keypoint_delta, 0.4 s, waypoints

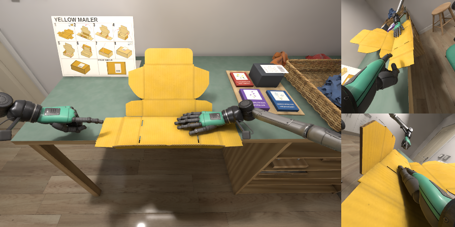R 114 548 388, -38 92 2, -92 -39 2, 30, tips 56 104 74, 27 143 97, 4 154 102, -18 144 98, -40 123 86. L -344 470 338, 13 99 6, -92 15 -37, 0, tips 30 -83 87, 27 -143 97, 5 -40 64, -10 -38 59, -21 -38 55. Base. Head 0 41. Camera 1319, 0 73 68, 100 0 0

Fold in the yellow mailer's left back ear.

R497512500502498496528513496t500500500i501491509m500486513r500495505l499499500 L529495585461499486462507485t500501499i500499499m500500500r500500500l500500500 B500500500
